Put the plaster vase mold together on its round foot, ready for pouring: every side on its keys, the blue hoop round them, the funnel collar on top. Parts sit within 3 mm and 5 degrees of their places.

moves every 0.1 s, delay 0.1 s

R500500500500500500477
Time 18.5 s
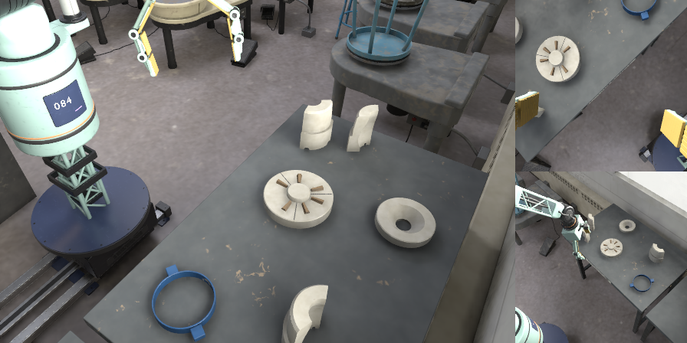C545 R465619453517597484402516494176e378453507

R504502503
R509506507
R519513514
R528518520
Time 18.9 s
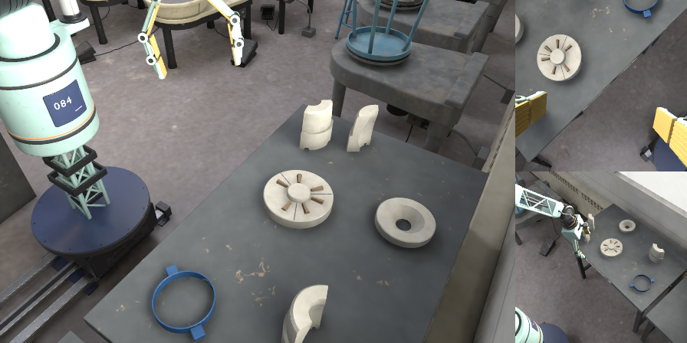C545 R468621455517597484401516494153e380454507

R536523525498497501500
R539525527495494501500
R539525529492491501500
R539525529490488501500
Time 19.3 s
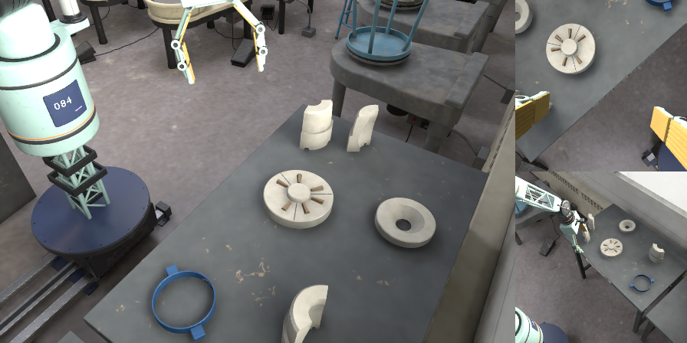C545 R483630465515597480402513488153e394459508

R540525529490487500500
R541526529489487500500
R540526529489487499500
R541525529489487499500
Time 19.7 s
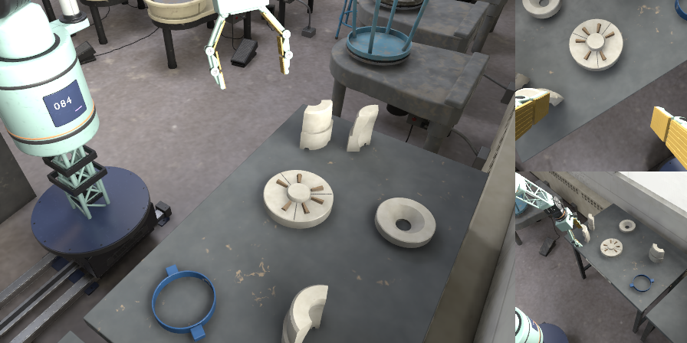C545 R499641477517593469405507470153e411467517

R540525528489487498500
R540525528489487498500
R540524528490488497500
R541524528492490497500
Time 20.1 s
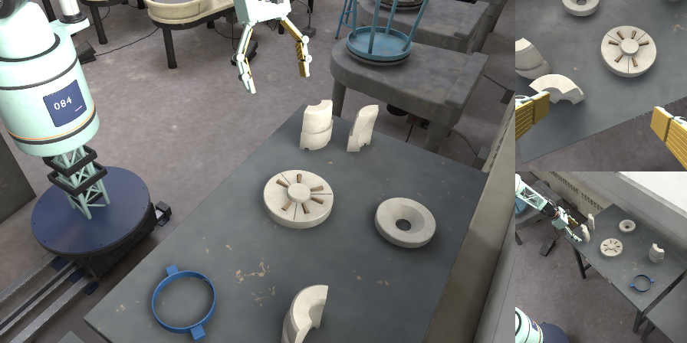C545 R516652489524588458412501453153e428478527

R539525526495494497500
R536525522498497498500
R528523513
R518518504
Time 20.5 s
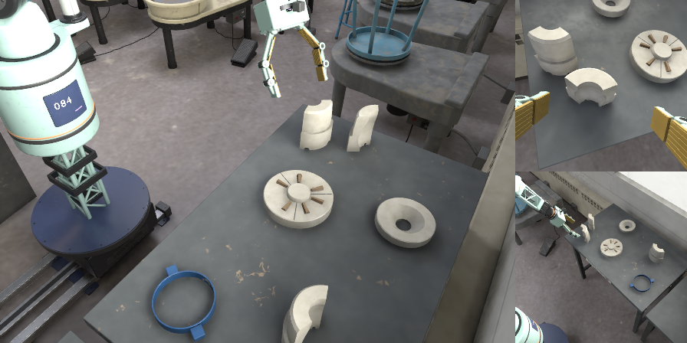C545 R531662499527585454415499447153e442491536

R510511499
hold
hold
hold
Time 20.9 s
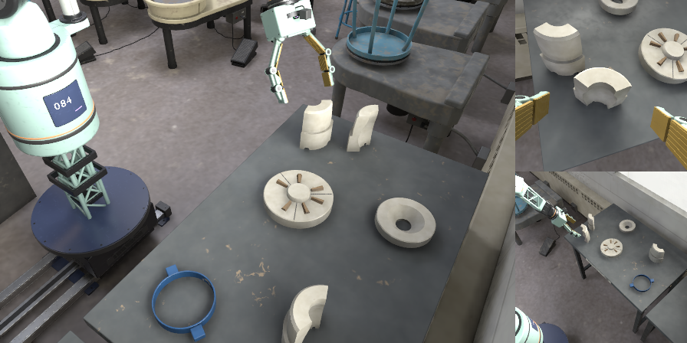C545 R535666500528585455416499446153e447496537

hold
R502506497
R504513494
R508523489
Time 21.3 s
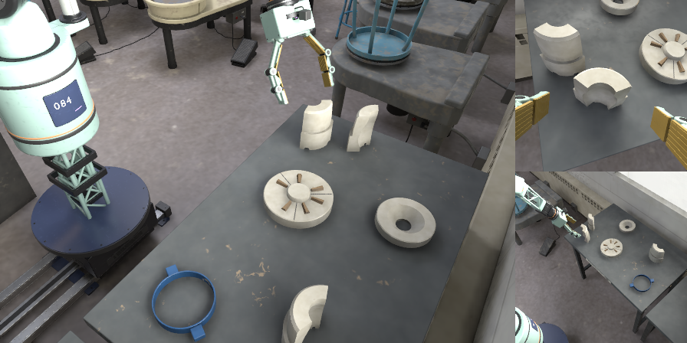C545 R535668499529584455416500446153e447496537

R510528486500500499500
R512533484
R512535483
R510531484
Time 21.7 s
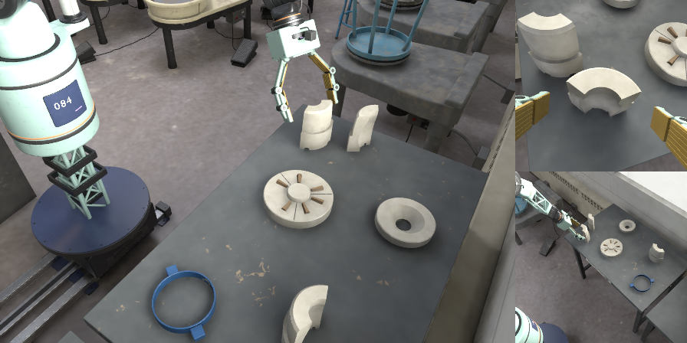C545 R539680493528585455416500446153e454505533

R509525486
R507516490
R505511494
R502505497
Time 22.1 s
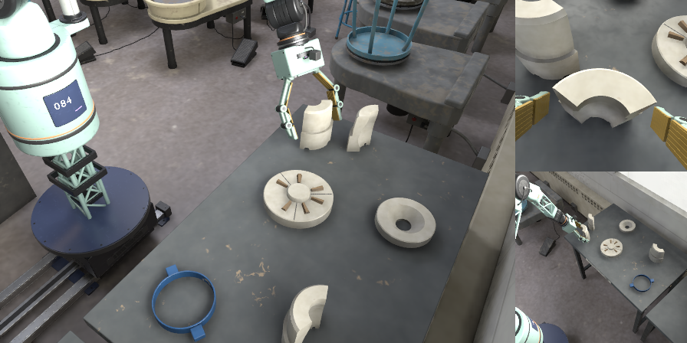C545 R543690487529585455416500446153e461514529

hold
hold
R500500500500500500460
R501500500500500500460
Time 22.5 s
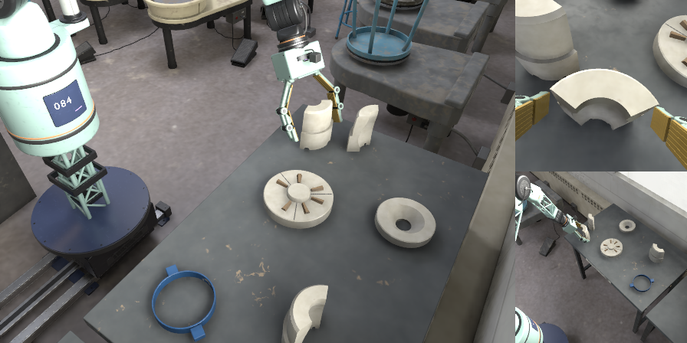C545 R543691487529584455416500446153e462516528

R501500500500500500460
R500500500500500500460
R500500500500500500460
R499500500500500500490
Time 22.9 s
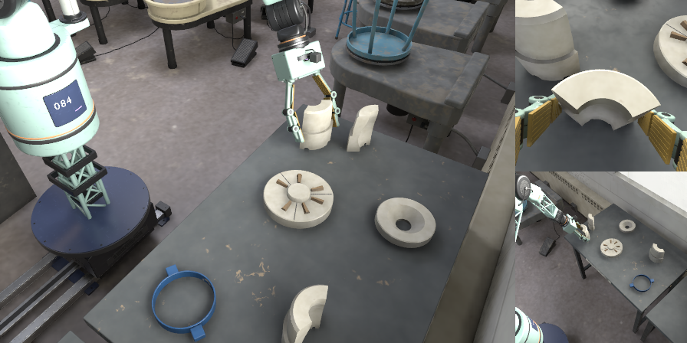C545 R543691487529584455416500446118e462516528

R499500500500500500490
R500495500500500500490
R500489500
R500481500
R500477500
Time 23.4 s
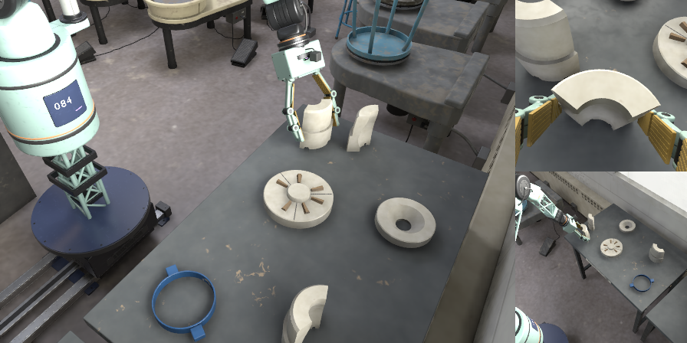C545 R543689487529584455416500446118e461514528

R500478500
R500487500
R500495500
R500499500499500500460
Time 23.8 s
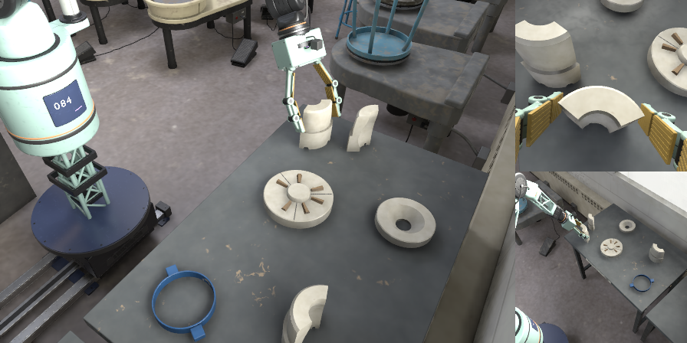C545 R543681487529584455416501446118e457509528

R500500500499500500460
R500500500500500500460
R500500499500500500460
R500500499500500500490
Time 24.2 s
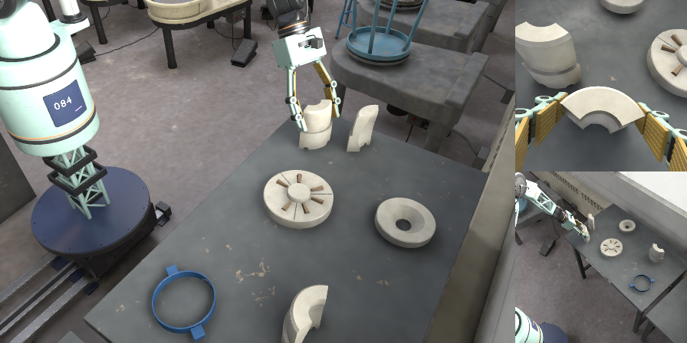C545 R543681487529584455416500446106e457508529

R500500500500500500490
R500500500500500500490
R500500500500500500533
hold
hold
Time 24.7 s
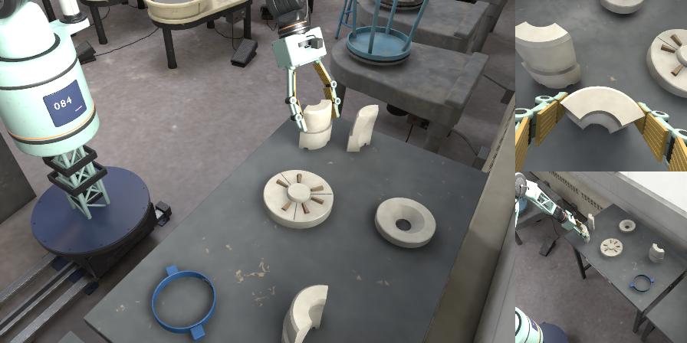C545 R543681487529584455416500446106e457509529

hold
hold
hold
hold
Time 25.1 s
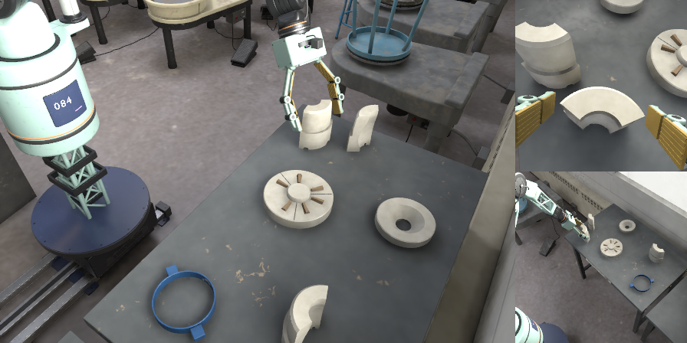C545 R543681487529584455416500446139e457508529

R500504500
R500510500
R500517501500501500500
R499521501
R499520501500501500500
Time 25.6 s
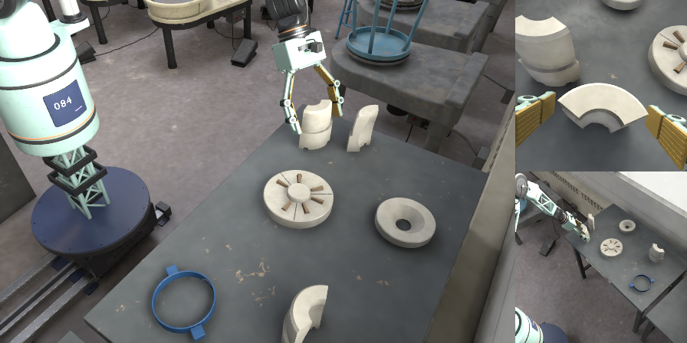C545 R543684487529584455416500446139e459511529

R500515500500501500500
R500507501
hold
R499501500
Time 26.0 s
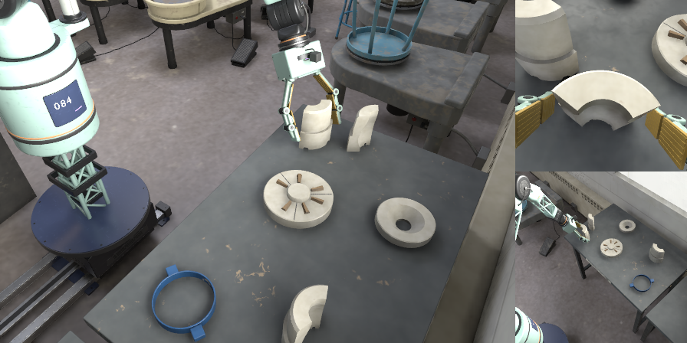C545 R543691487528584454415500448139e462516529

R500500500500500500460
R500500500500500500460
R500500500500500500460
hold
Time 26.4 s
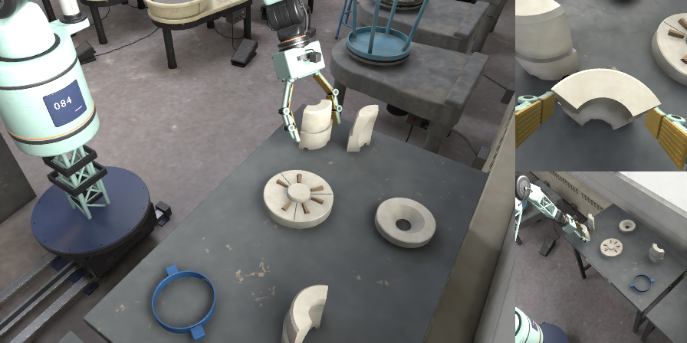C545 R543691488528584454415500448134e462516529

R500500500500500500460
R500500500500500500490
R500500500500500500490
R500496500500500500490
R500491500
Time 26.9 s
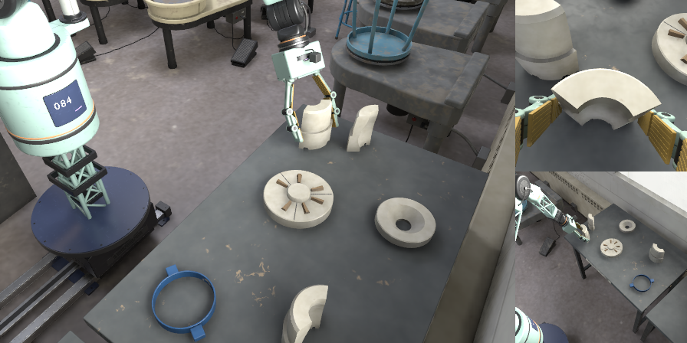C545 R543691488528584454415500448118e462516529

R500483500
R500478500
R500477500
R500482500
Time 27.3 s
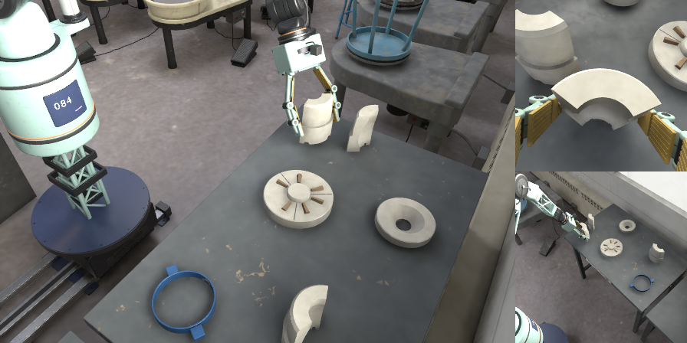C545 R543684487528584454415500448118e459512529

R500490500
hold
hold
hold
R499492498500503500500
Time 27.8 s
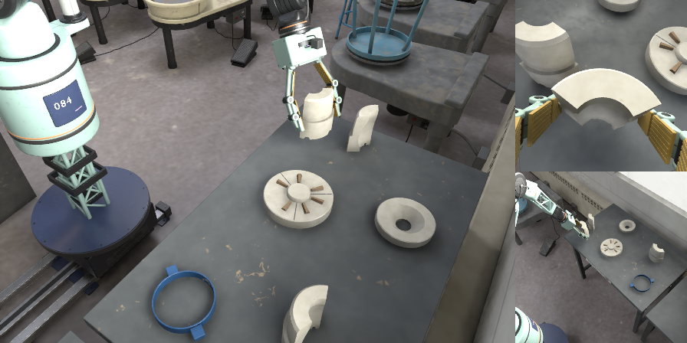C545 R543681487528584454415500448118e457509529

R499484494500507500500
R499480490500515500500
R498482487500523500500
R498486487499528500500
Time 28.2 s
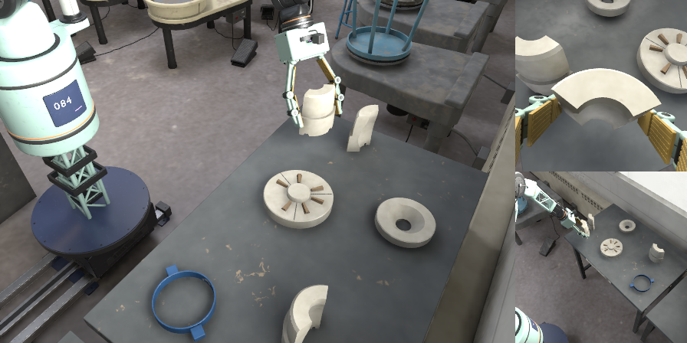C545 R542676485523585452410501457118e456507529

R498488489498530500500
R498490490498530500500
R498491491499530500500
R498493490499529500500
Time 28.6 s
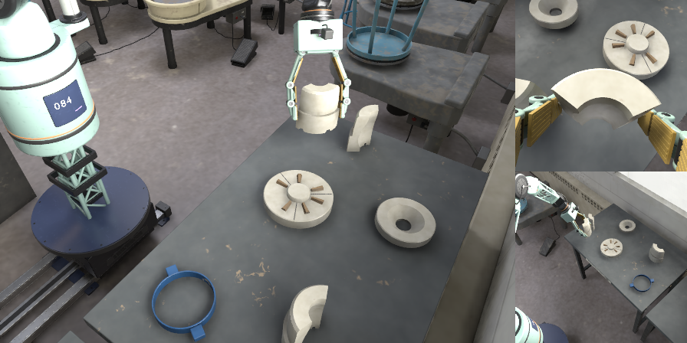C545 R541671480500585447400500499118e460513529

R498495488499529500500
R497497487499529500500
R496499487499530499500
R497500488499530499500
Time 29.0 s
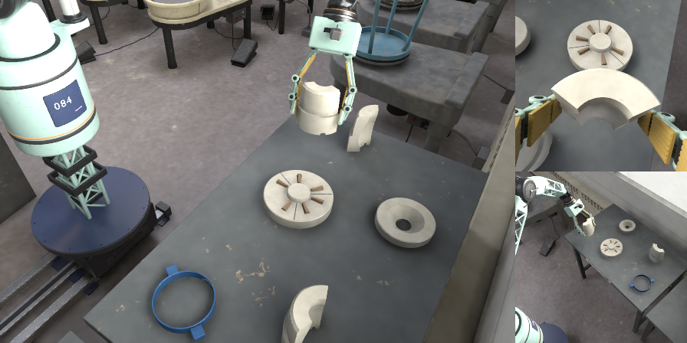C545 R540668476477585452409499541118e467524524

R497501487499529500500
R497502488499529501500
R496504487499530501500
R496504487499530500500
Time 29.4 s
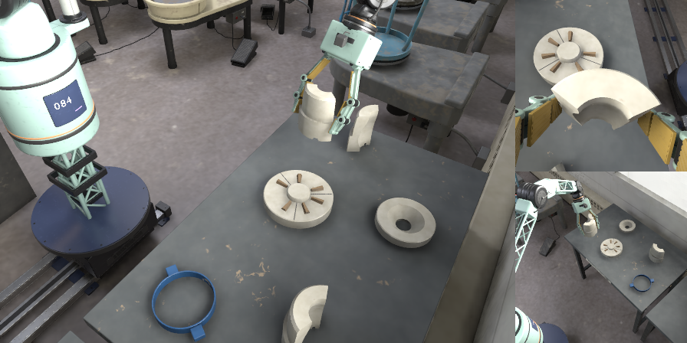C545 R539668471459585466435500576118e472537515

R496504487499529500500
R497504488500529500500
R497504488500530500500
R496503487500530500500
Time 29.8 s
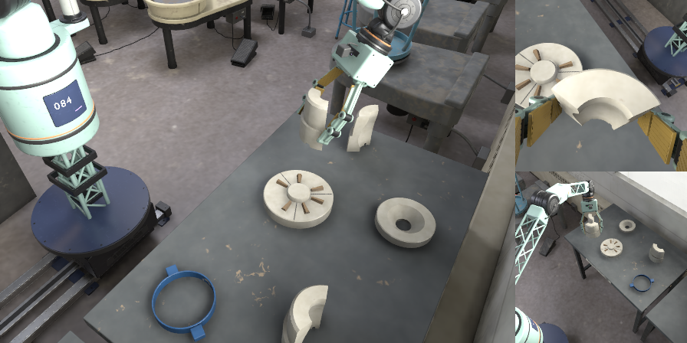C545 R538670467449585486474500596118e476551502

R496503488500530500500
R497503488500530500500
R497503488501530500500
R497502488501530500500
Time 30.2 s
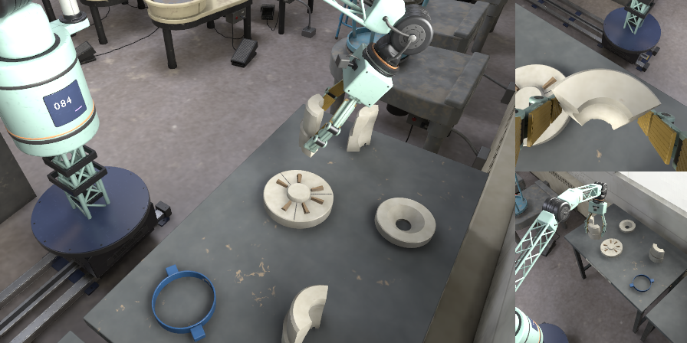C545 R536672462447585508517501598118e475560488

R497502487501530500500
R497502487501530500500
R497501487500530500500
R497501487500531499500
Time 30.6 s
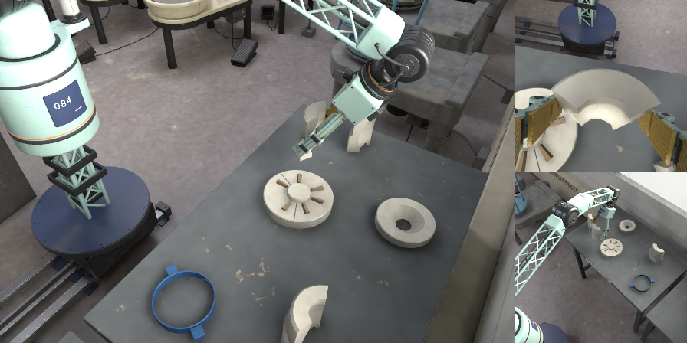C545 R535673457455584531557501582118e470562475

R497501487500531499500
R497500487500530499500
R498500487500530499500
R498499487500530499500
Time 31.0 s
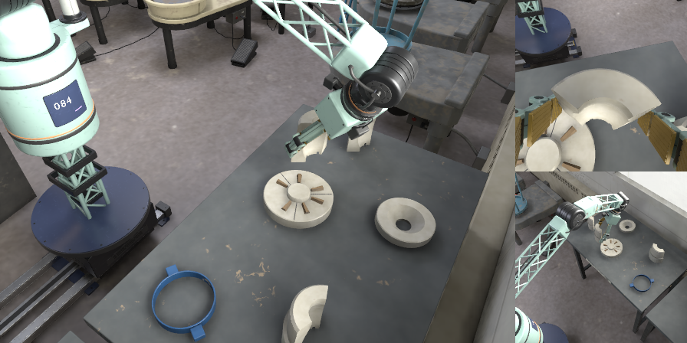C545 R534674452473584547587501549118e462554463

R497499486499531499500
R496499486499530500500
R496500487499530500500
R496501485499530500500
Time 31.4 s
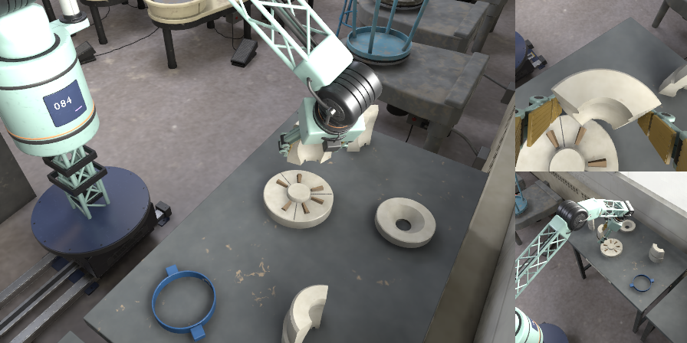C545 R534674447496584554600500507118e452541455

R496501484499529500500
R495502481499528500500
R494505481499525500500
R493507482499517500500
